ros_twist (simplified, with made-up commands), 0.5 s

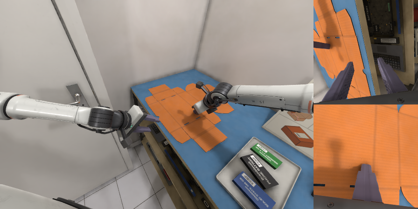R 656 -66 869, 47 18 -86, 65 -73 21, 0. L 472 139 897, 59 -41 -70, -47 53 -71, 56. Base. Camera 147 23 1334, 72 21 -66, 28 -96 0

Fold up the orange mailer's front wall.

right_twist: {linear: {x: -0.078, y: 0.016, z: -0.003}, angular: {x: -0.01, y: 0.00, z: -0.10}}
right_gripper: {position: 0.000}
left_twist: {linear: {x: 0.000, y: 0.000, z: 0.000}, angular: {x: 0.00, y: 0.00, z: 0.00}}
left_gripper: {position: 0.056}
cmd_vel: {linear: {x: 0.000, y: 0.000}, angular: {z: 0.000}}
